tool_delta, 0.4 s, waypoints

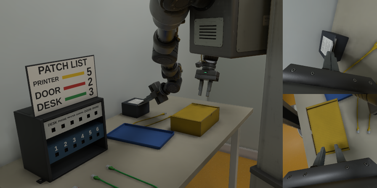R 303 361 1256, -23 93 -30, -80 0 60, 30. L 10 406 1341, -67 53 51, 42 85 -33, 0. Base. Camera 501, -1 27 96, 100 4 0

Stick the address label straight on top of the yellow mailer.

R500500500 L499477486499501501500 B500500500
